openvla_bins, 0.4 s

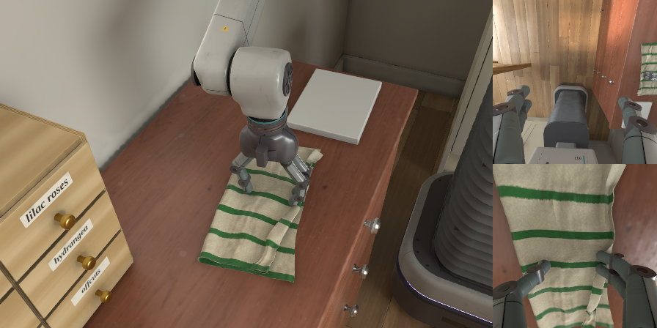R 45 45 816, 9 71 70, 95 14 -27, 68, tips 0 -45 145, 12 39 147, -12 39 147. L 411 -65 426, 5 70 71, -89 -29 35, 126, tips 0 75 145, 12 -74 147, -12 -74 147. Camera 634, -4 -70 -71

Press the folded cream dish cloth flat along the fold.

132 128 127 128 128 128 170 128 124 128 128 132 128 128 132 128 128 128 128 128 128 128 255 128 128 128 128 128 128 128 128 128
